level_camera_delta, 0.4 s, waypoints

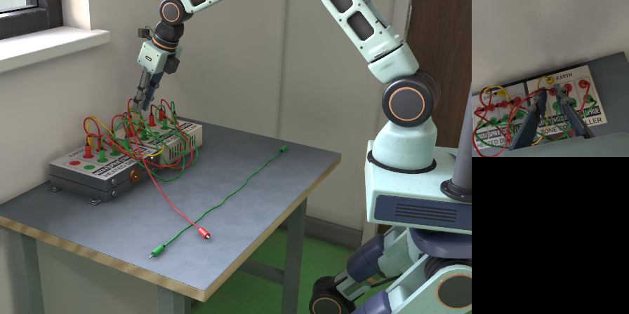R -232 505 1478, -36 92 17, 48 2 87, 21. Base. Camera 640, 1 40 92, 100 -3 0

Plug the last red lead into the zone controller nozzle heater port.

R512483494
